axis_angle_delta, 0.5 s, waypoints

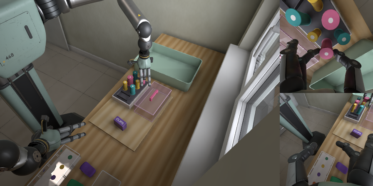R 424 -158 253, -38 68 -63, 87 49 1, 52, tips 0 -35 145, 23 103 129, 0 34 146, -23 101 131. L 525 403 128, 1 -2 -100, -64 77 -2, 32, tips 0 26 145, 23 -81 144, 0 -24 146, -23 -87 141. Base. Camera 859 -334 923, -27 58 -77, 88 47 4

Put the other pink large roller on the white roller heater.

right position: 0.0 0.0 0.0; rotation: 0.99 0.14 0.02 0.1; gripper: 5.3; thumb: 0.0 -0.1 0.0; index: 0.0 0.0 0.0; middle: 0.0 0.0 0.0; ring: 0.0 0.2 -0.1
left position: 0.0 0.0 -1.0; rotation: -0.34 -0.93 -0.17 0.1; gripper: 1.7; thumb: 0.0 -0.6 -0.1; index: 0.0 0.0 0.0; middle: 0.0 0.8 -0.2; ring: 0.0 -0.1 0.0
base: 0.0 0.0 0.0
